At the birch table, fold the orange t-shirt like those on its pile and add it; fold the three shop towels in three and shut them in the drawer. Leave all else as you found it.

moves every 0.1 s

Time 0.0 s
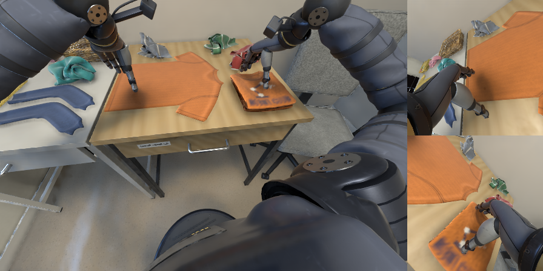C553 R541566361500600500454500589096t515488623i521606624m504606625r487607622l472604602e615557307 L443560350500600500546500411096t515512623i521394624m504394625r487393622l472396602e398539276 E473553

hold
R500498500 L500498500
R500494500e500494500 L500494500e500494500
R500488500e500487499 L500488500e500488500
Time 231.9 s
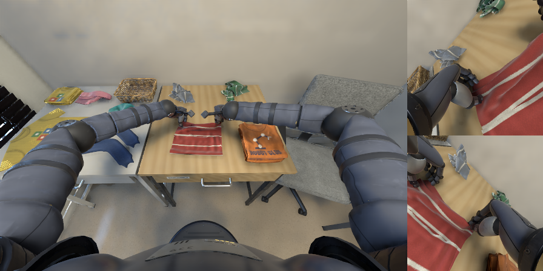C552 R518636379499600510485490598000t513542625i522550626m503552626r488547621l472549610e588567310 L470649389500600501477501403032t515477624i521430626m504429625r487429622l472427609e411577308 E500552

L499506499i500499500
hold
Lt501501500
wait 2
L499505499
Li500498499
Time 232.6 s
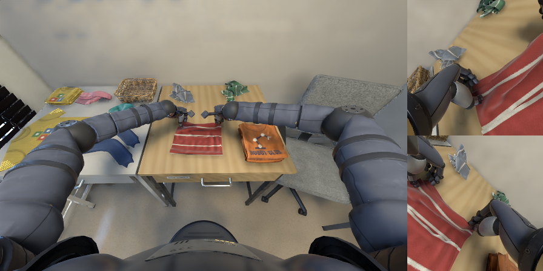C552 R518636379499599510485490598000t513542625i522550626m503552626r488547621l472549610e588567310 L470649389500600501477501403032t515477624i521430625m504429625r487429622l472427609e411578309 E500552

hold
Li501498500
Lt501499500r500504500l500504500
Lt501494499i500503500m500501500r500505500
Lt501489498i499506499m500502499
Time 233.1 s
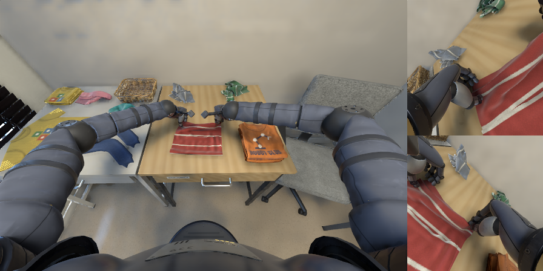C552 R518636379499599510485490598000t513542625i522550626m503552626r488547621l472549610e588567310 L470649389500600501477501403032t515476624i521429625m504429625r487432622l472430609e411578309 E500552

Lt502482495i499509498m500505499
Lt503473490i499514496m500508498r500501500l500501500
Lt503473488i500516496m500509498r500502500l500502500
L499504498t502481491i500513496m500508498r500503500l500504500
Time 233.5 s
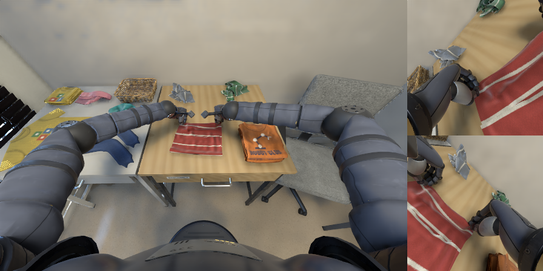C552 R518636379499599510485490598000t513542625i522550626m503552626r488547621l472549610e588567310 L470649389500600501477501403000t517452617i521440623m504437623r487434622l472432609e411578308 E500552

Lt502487494i500512496m500506499r500504500l500505500
Lt502488495i499513496m500505500r500505500l500505500
L499505499t502487494i499514496m500505500r500504500l500504500
Lt502486493i499515495m500506499r500504500l500504500
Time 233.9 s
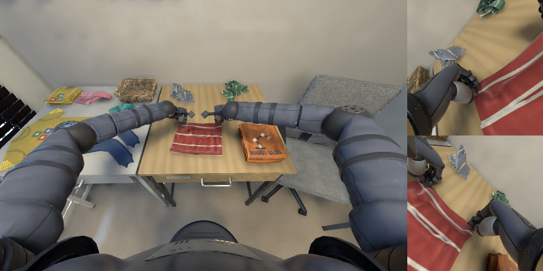C552 R518636379499599510485490598000t513542625i522550626m503552626r488547621l472549610e588567310 L470649389500600501477501403000t517449617i521441624m504442623r487440622l472438609e411578308 E500552

L499506498t502485492i499516494m500506498r500504500l500504500
Lt502484492i499517494m500506498
Lt503483491m500506498r500503500l501502500
Li500518494m501507498l501502500
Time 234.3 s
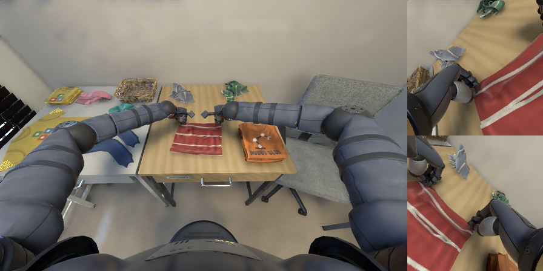C552 R517636379499599510485490598000t513542625i522550626m503552626r488547621l472549610e588567310 L470649389501600501477502403000t516449618i519441624m504444624r487444622l472442609e411578308 E500552

L498506498t503482490i501518493m501507497r500502500l500502500
Lt503481489i500519492m501508497r500502500l500502500
Li499519492r500502500l500502500
hold
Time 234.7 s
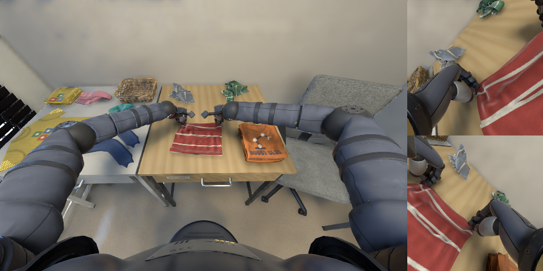C552 R518636379499599510485490598000t513542625i522550626m503552626r488547621l472549610e588567310 L470649388501600501477502403000t515448618i518443624m504446623r487446622l472445609e410578308 E500552

hold
Lr500501500
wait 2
L498501500
L497502499
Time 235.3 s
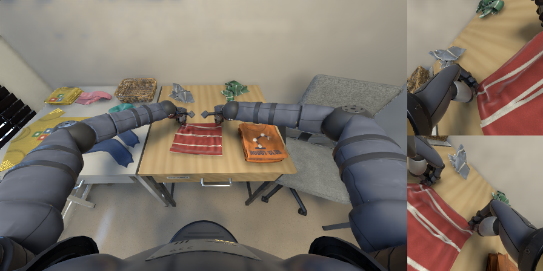C552 R518636379499599510485490598000t513542625i522550626m503552626r488547621l472549610e588567310 L470649388500600501477501403000t515448618i518442625m504446623r487448622l473445609e410578308 E500552

L497500499499500501500m500506497
L497496499t504481489
L498493499499499501500
L500492500l500501500
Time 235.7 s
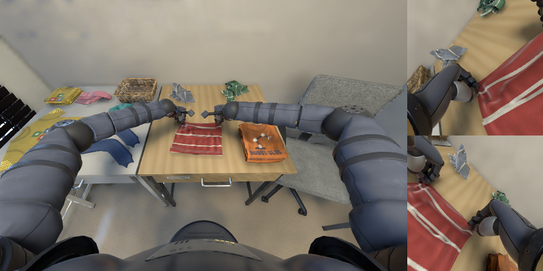C552 R518636379499600510485490598000t513542625i522550626m503552626r488547621l472549610e588567310 L469647387499600500478499403000t515448618i518442625m504446623r487448622l473445609e410577308 E500552

L500493500499500500500
L500495500
Li502520492
hold
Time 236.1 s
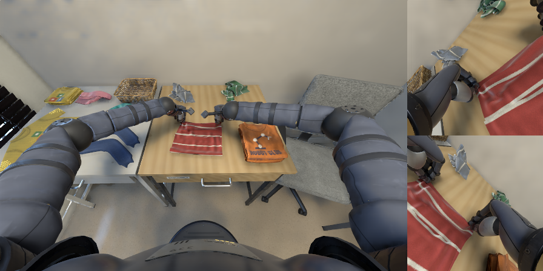C552 R518636379499599510485490598000t513542625i522550626m503552626r488547621l472549610e588567310 L469645388499600499477499403000t515448618i520443625m504446623r487448622l472446609e409576308 E500552

hold
Lt504481489m501507498r500501500
L500499499
L500496499501500500500m501507497l500501500
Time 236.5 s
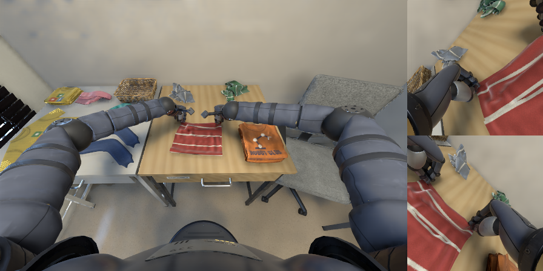C552 R518636379499600510485490598000t513542625i522550626m503552626r488547621l472549610e588567310 L469645387499600499477499403000t515447618i521443625m504448623r487448622l472446609e409576308 E500552

R500500499500501500500 L499492498502500500500t504481489i499520491m500506497r500501500
R500499498 L498487496502500499500l500501500
R499498498500501501500 L497488495502500499500t500509506i502505500m500501502r500504500l500504500
R500499499 L499494497m501501502l500504500
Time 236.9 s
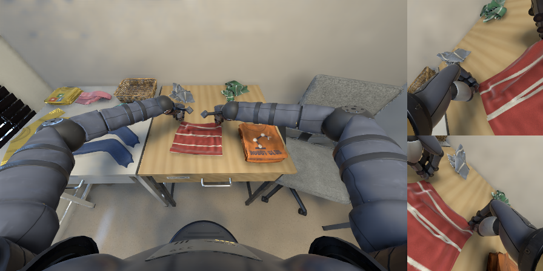C552 R517636379498599510486490598000t513542625i522550626m503552626r488547621l472549610e589567310 L468641386500600502477502403000t515449621i520442627m504449624r487451622l472449610e406574307 E500552

L500499499i503508499r500501500l500502500
Lt501498499i500510497m500502499r500498499l500497500
R500500500 L500500500t500498499m500502499
Lt500501500i499506498m500500499r500497500l500496500
